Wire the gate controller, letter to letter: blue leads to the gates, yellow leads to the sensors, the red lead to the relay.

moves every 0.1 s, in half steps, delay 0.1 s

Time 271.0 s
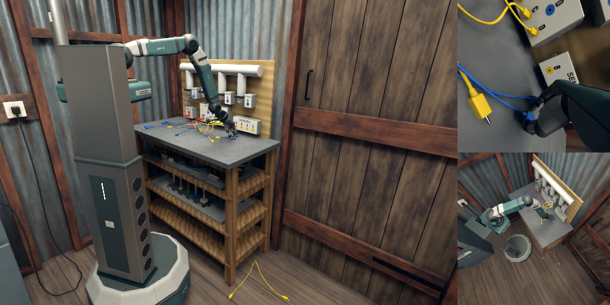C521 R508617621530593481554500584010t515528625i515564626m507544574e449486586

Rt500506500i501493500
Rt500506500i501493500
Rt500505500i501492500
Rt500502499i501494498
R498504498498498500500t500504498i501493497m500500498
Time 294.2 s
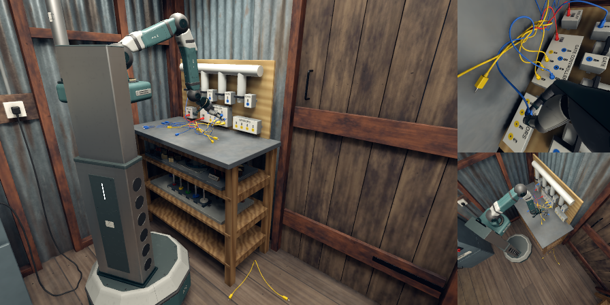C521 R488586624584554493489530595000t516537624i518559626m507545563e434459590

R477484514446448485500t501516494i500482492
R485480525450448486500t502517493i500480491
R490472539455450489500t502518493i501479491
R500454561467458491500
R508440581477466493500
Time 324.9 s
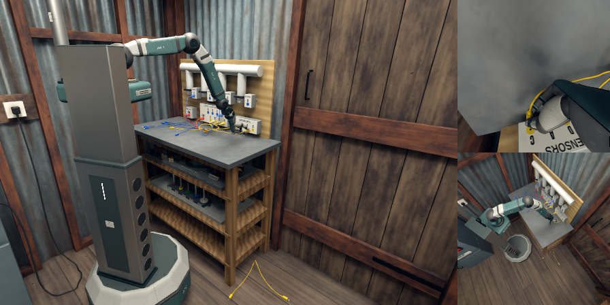C521 R529606617593535511464587534000t510536624i516557625m507545563e451485583

R506502509
hold
hold
hold
hold
R502502500499496494500
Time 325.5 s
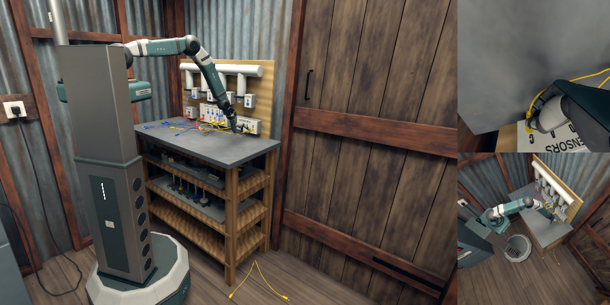C521 R530607619593535511463587534000t510536624i516557625m507545563e451488583

R502502498501492486500
R504504499500488478500
R506506501499486473500
R504506501499488477500
R502504500499492484500
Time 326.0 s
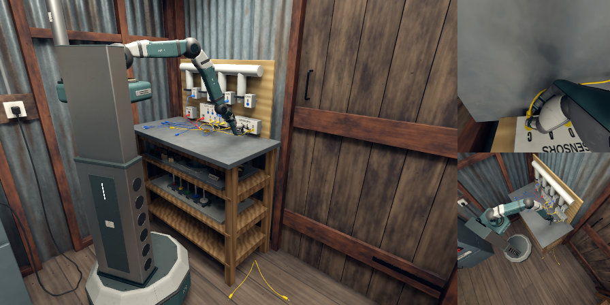C521 R531607619596519520475592531000t510536624i516557625m507545563e452491583

R500502498500496490500
R502500500
R504500503
R507500507
R508500510
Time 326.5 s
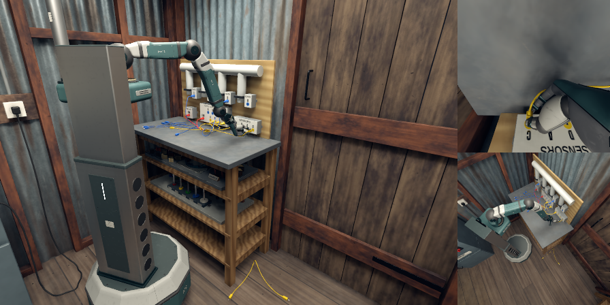C521 R532607620597514522480593531000t510536624i516557625m507545563e452493583

R508500510
R507500506500500500500
hold
hold
hold
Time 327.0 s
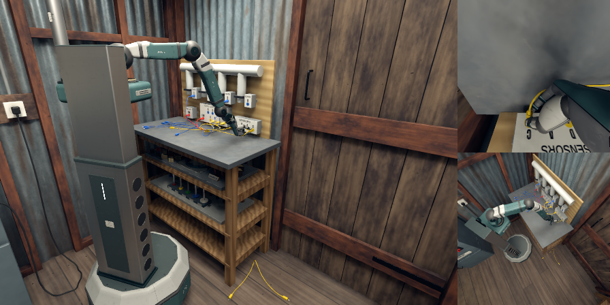C521 R533608621597514522479593531000t511536624i516557625m507545563e452494584

R503498505t507524491i504477490
R509496508t507530487i505472486
R517494518t508531486i506471485
R526492524500498500500
R522492521
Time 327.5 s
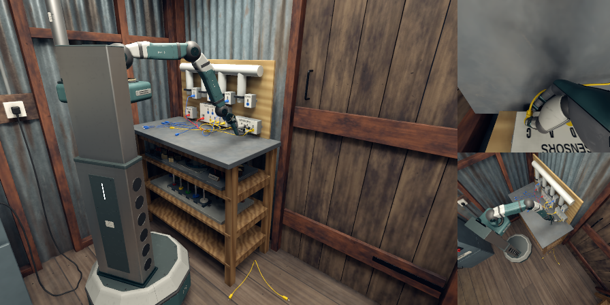C521 R535607623596515523479593531000t511536624i516557625m507545563e452495584

hold
hold
R511496508500500498500
R507498506t506521491i504480491m500500502
R505498503500500500500t504504498i500497498m500500504
R502498502t504491500i499510500m500498508
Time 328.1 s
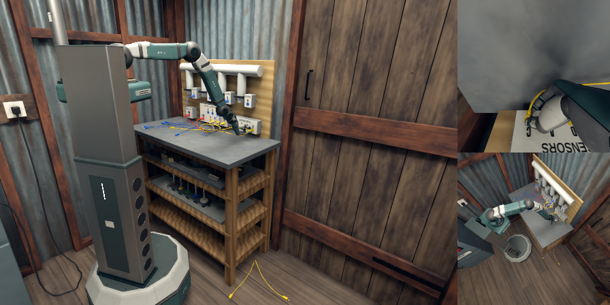C521 R535607623596515523478593531000t511535624i516556625m507545564e452495584

R494498501t504490500i499513500m499499509
R480498496t503489501i499512501
R458494483t501495500i500509500m500500502
R443490470502502502500t500499500m500500501
R435484448505508507500i500503500
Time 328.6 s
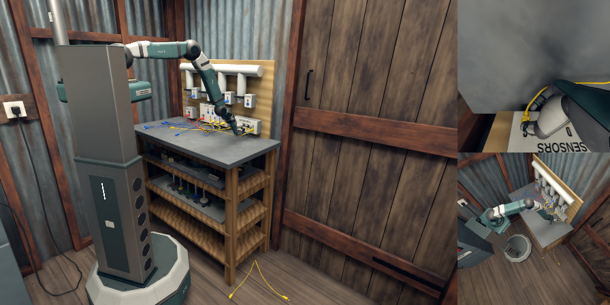C521 R529606621596515523478593531018t516524624i515571625m506543573e451489584

R433480427508516512500
R436476405509524514500i499500500
R441476390511532517500i500499500
R454478385514540521500i500497500
R467482383516546524500i500497500
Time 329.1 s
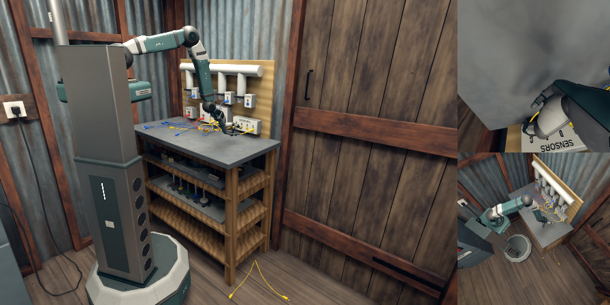C521 R513601598596526505474587543018t516525624i515572625m506543574e451474576

R479486381518552524500i500497500
R484488380520556524500
R488490379520558524500
R488492379520560522500
R490492378520564520500
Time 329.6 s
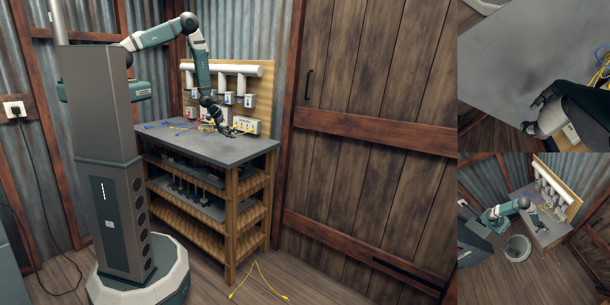C521 R507599566581549467484572567016t516525624i515569625m506543574e452464560

R490490378520564520500
R490490378520566520500
R490492378519566518500
R489492375519566516500
R489490375517566516500
